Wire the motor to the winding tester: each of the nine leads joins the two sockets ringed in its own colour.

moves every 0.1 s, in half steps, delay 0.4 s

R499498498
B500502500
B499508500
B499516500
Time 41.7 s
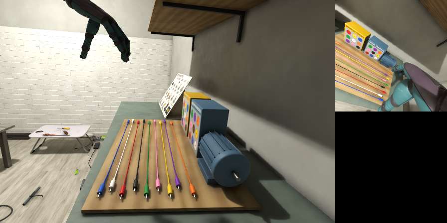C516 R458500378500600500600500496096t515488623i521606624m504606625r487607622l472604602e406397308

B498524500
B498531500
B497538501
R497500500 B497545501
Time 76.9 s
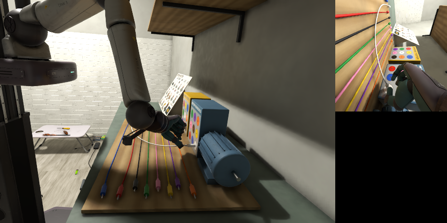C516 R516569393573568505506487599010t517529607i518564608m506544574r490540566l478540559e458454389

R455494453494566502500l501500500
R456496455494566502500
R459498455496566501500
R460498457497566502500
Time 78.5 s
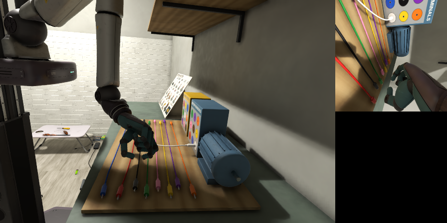C516 R481568353490567427599498486009t517530607i518564608m506544574r490540566l479539560e457443397

R488526476
hold
hold
hold
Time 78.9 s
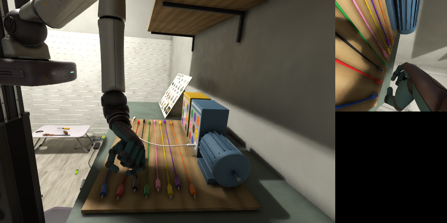C516 R474574343472567431593500463009t517530607i518564608m506544574r490540566l479539560e458448394

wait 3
R500518500500504500500
R502538499502508499500
R503542500
R500532500500504500500
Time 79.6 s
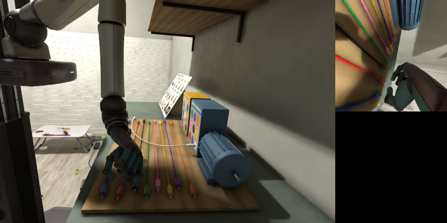C516 R474575343473567431593500463009t517530607i518564608m506544574r490540566l479539560e458450393

R500518500
R500512500
hold
hold
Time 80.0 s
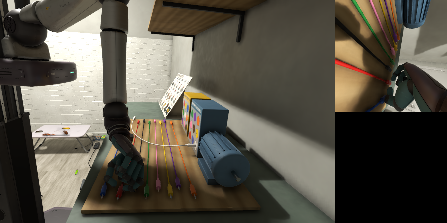C516 R474581343470567432592500460009t517530607i518564608m506544574r490540566l479539560e460456392

hold
hold
Rt501500500
Rt501500499
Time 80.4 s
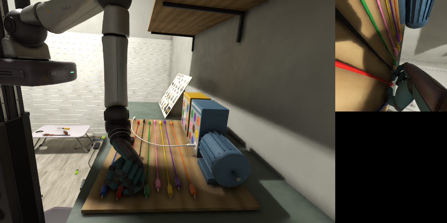C516 R474583343470567432592500460009t517530607i518564608m506544574r490540566l479539560e461458393

hold
hold
hold
hold
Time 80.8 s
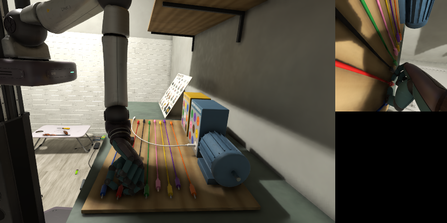C516 R474583343470567432592500460009t517530606i518564608m506544574r490540566l479539560e461458393

Rt501501500
hold
Ri500499499
Rt500503501i500496500
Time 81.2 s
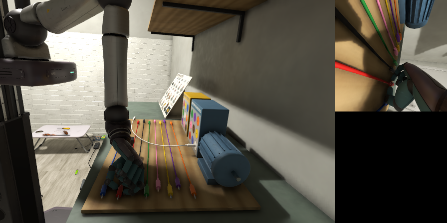C516 R474583343470567432592500460009t517530606i518564608m506544574r490540566l479539560e461458393

R497500500t500504501i500495500
hold
Rt500503500i500495500
Ri501495500
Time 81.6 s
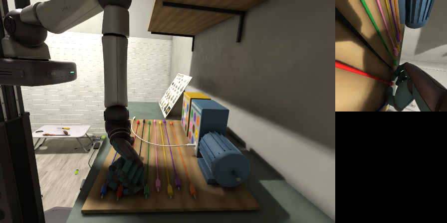C516 R474583343470567432592500460007t517531606i518563608m506544574r490540566l479539560e461458393

Rt501500500i501494500
Rt501506496i502491495m500500499r500500499l500500499
Rt502518489i504482487m500500497r500500497l500500497
Rt504527480i506476478
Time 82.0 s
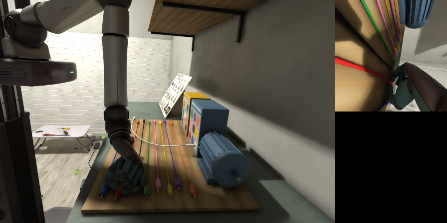C516 R475583343470567432592500460002t517534607i518559609m506543574r490540566l479539560e461458393

Ri506475479m500500497r500500497
Rt504528479i507473477m500500497r500500497l501501498
Rm500500497l501501498
Rm500500497r500500497l501501498
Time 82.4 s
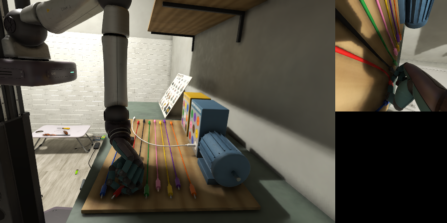C516 R474583343470567432592500460000t518535606i519558608m506544571r490540564l479539557e461458393

R497498500m500500497r500500497l500500498
R497490500
R499472508t503526480m500500497r500501497l500500498
R502450523t502523483i506475480m500500497l500501498
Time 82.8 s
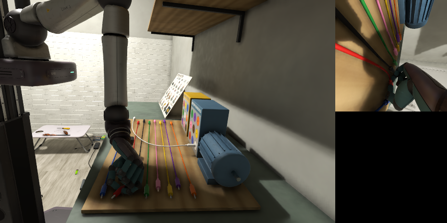C516 R474583343470567432592500460000t518536606i518558609m506544568r490540561l479540555e461458393

R513442557501488502500t501519487i505479484r500501497l500501498
R525448588502470506500t500515490i504482488m500500497l500501498e490444546
R533464604501454509500t500512492i503485490m500501498r499501498e493456546
R536476601500444510500l500501499
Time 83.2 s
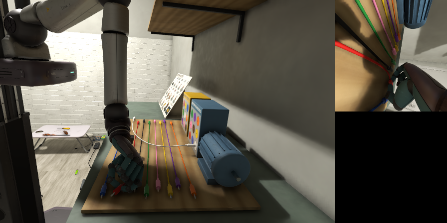C516 R475577345470567432592500460000t519536606i518558609m506544564r490541557l479541552e460454394

R534488591500440510500t500513492i503484489m500501500r499502500
R533492582498436511500t500513493i502485490
R529496577498436511500t501515491i503483488
R530498574498436511500t501514492
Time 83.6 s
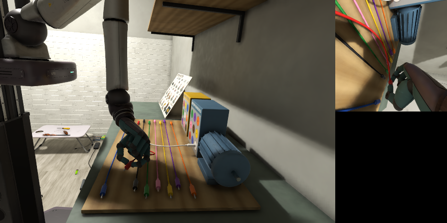C516 R481571362487566426599505487000t518536606i519558609m506545562r490542555l478542551e458445402

R529500570498438511500t502517490i503481486e497492507
R530500567495438511500t503520488i505479484m500500501e498494504
R529502565494438509500t503523485i506477481e500496503
R530502567494438509500t503525482i506475478e499498506
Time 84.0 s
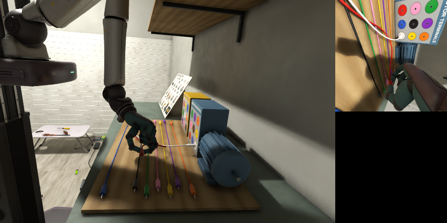C516 R487570375509565424597512521001t518536606i518558609m506545562r490543556l478542550e458443407

R531502569493438507500t504528479i507473475e498498504
R532502568490436507500
R535504568490436507500t505527480
R539506570490436507500
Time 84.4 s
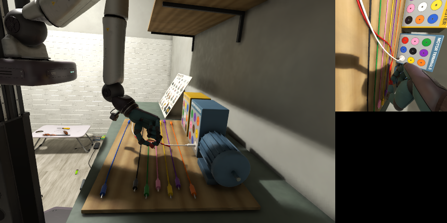C516 R494571387533564430581519555001t517536606i518558609m506545563r490543556l478542550e458442409

R545508576491438504500
R550510579491438504500
R563512583491444501500
R575514584491452501500
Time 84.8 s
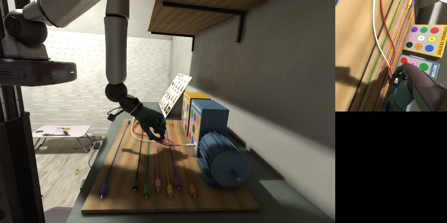C516 R501571400555561443553526580000t517536606i519558609m506545563r490543556l478542550e458442410

R573514566496468501500
R560510541
R536506516500494500500
R516502506t504526481i507473476
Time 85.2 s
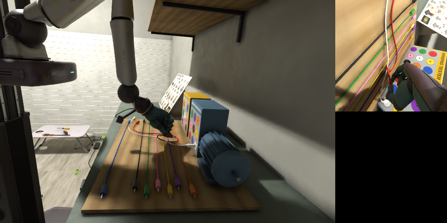C516 R513574416571560462522533592000t518536606i519558609m506545563r490543556l478542550e459444413

R503500500t503523485i506476480m500501499r500501499
Rt502519488i505479483m500501498r500501498l500501499
Rt502515491i504482487
Rt501512493i503485489
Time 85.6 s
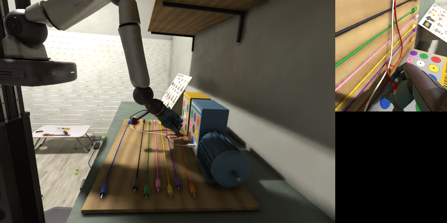C516 R522575421573559467515534593000t518536606i518558609m506545563r490543556l478542550e461447414

Rr500500501l500499500
Rm500500501l501499501
hold
hold
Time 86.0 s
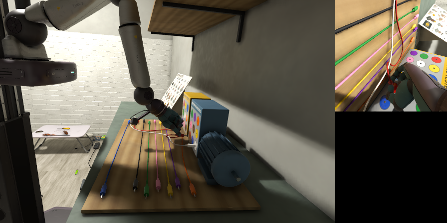C516 R522575421573559467515534593001t518536606i519558609m506546561r490544554l478543549e461447414

hold
hold
R498498497
hold
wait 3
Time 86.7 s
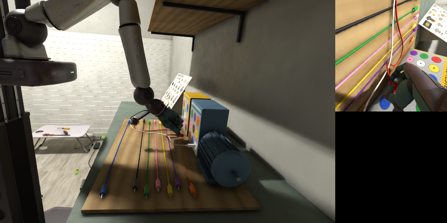C516 R522575421573559467515534593001t518536606i520557608m506546562r490544555l478542550e461447414

hold
R501500502501490502500
R505500504500480503500
R508500501500472503500
R509500503500472503500e498508445
R510500500500480503500t502514493i502483488m500499501e498508455
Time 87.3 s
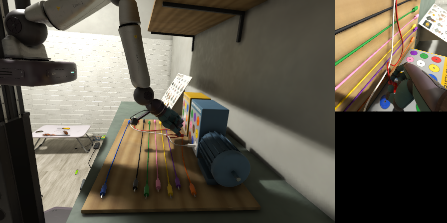C516 R522575421574560468514534593001t518536606i520557608m506546562r490544555l478542550e461447413

R510498500e499506474
R510498500t502512494i502485489e501506494
R507498500
R508498501
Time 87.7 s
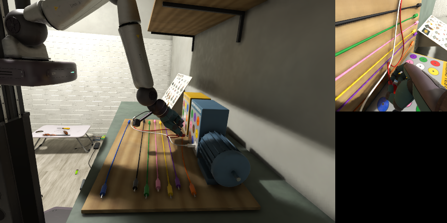C516 R524576422577561479498534594001t518536606i520557608m506546562r490544555l478542550e460448405

R510498500
R509498499
Rt501516492i504483488
Rt501519489i504481485
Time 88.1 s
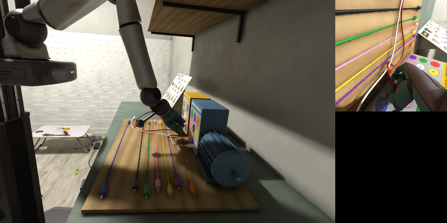C516 R525576423577561480497534594001t519535606i519557608m506545563r490544555l478542550e460449404

Rt501522486i505479483
Rt502525484i506477481
Rt502527481i506475478
hold
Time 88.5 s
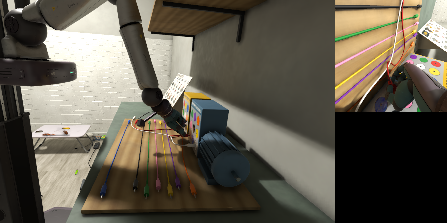C516 R526576423577561480497534594001t520535606i518557607m506545563r490544555l478542550e460449404

Rt503528480i507474477
Rt502528480
R506498498t502525483i506475480
R513498498t501523485i506477482
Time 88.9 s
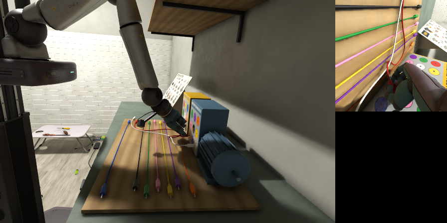C516 R526576423577561480497534594001t520535606i519557607m506545563r490544555l478542550e460449404

R519498499t501522486i505478483
R520498498t501521487i505479484
R523496498t500520488i505480485
R526496499i504480486
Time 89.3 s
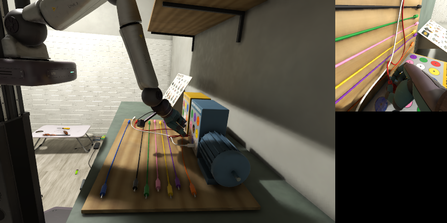C516 R526576423577561480497534594001t519535607i518557608m506545563r490544555l478542550e461449404

R523498498t500519489i504481487
hold
hold
hold
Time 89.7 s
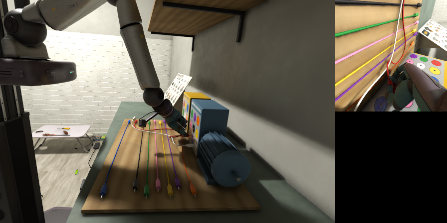C516 R528576423577561480497534594001t520535607i519557607m506545563r490544555l478542550e461450404

hold
hold
R504498499t499515492i503486491
R502498499t500505498i501495498
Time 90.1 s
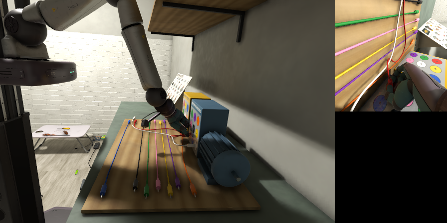C516 R530576423577561480497534594001t520535607i519557607m506545563r490544555l478542550e461450404

R499498498t500499500i500501500
R494498499t500496500i500503500
R482500498t500496501i500504500
R466500497
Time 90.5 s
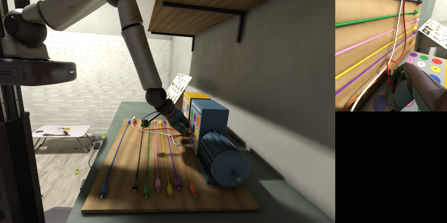C516 R529576423577561480497534594001t520535607i519557607m506545563r490544555l478542550e461450404

R459502494t499500500i499503500m500499503r500499502l500499501
R464500494m500499507r500497504l501498505
R478500496t498500499i499502501m500498507r500499505l500498504
Rm500499507r500497505l501498506
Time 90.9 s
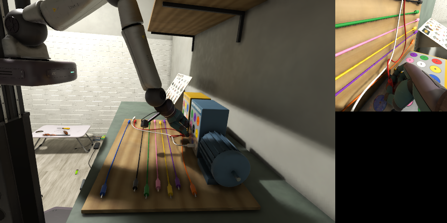C516 R527576423577561480497534594007t520531607i519560607m506545563r490544555l478542550e461449404

Rm500500502r500499506
R497498500m500500502l501499504
Rm500500502
Rm500500502r500500502
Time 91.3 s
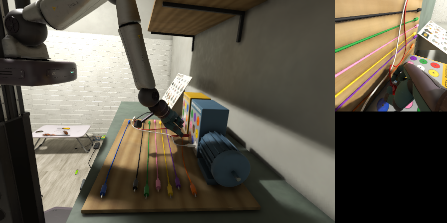C516 R523576422577561480497534594007t518531606i518563608m506543570r490541561l478540555e460448404

Rm500501502l500500501
hold
hold
Rt500505500i501495500
